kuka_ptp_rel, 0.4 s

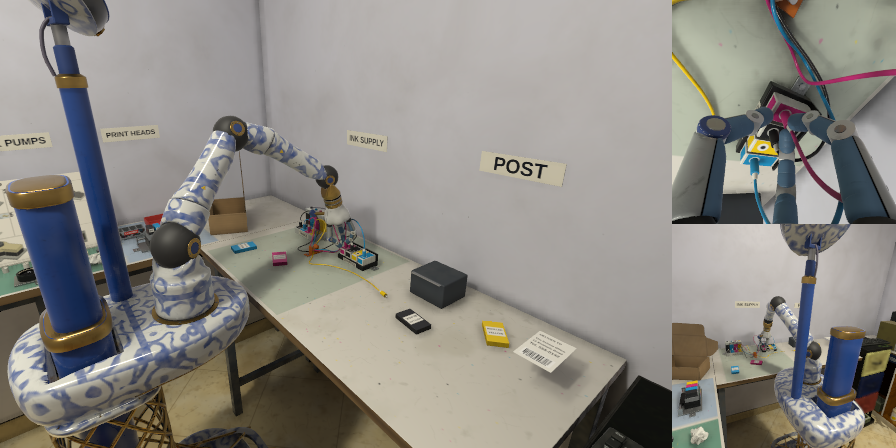R joints -35 43 -39 92 37 41 -18, 627 72 68, 28 0 -96, 96 0 28, 15, tips 0 -21 146, 9 8 144, -9 9 144. Torso joints 522. Base. Camera -145 -893 602, 57 74 -36, 79 -61 0

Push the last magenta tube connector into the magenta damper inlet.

PTP_REL {A1 -0.78, A2 -1.68, A3 -0.93, A4 0.16, A5 -1.26, A6 1.27, A7 0.86}
GRIP(0.0)
